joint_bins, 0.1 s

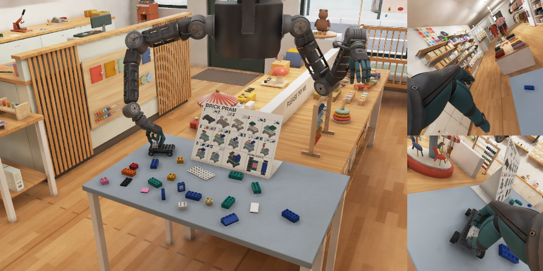R joints -10 80 -45 87 133 -48 -124, 221 -468 53, -6 0 -100, 1 100 0, 26, tips 15 26 124, 23 67 125, 6 67 125, -10 42 56. L joints 2 26 36 134 44 -90 -4, 449 436 466, 34 -1 -94, -94 0 -34, 96, tips 15 12 123, 21 -106 124, 4 -106 125, -13 -107 122. Torso joints 522. Base. Camera 2052 -46 959, -90 -8 -42, -8 100 -2

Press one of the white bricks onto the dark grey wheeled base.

128 129 128 129 128 128 129 29 128 128 128 128 128 128 128 128 128 128 128 128 128 128 128 128 128 128 128 255 128 128 128 128 128 128 128 128 128 128 128 128 128 128 128 128
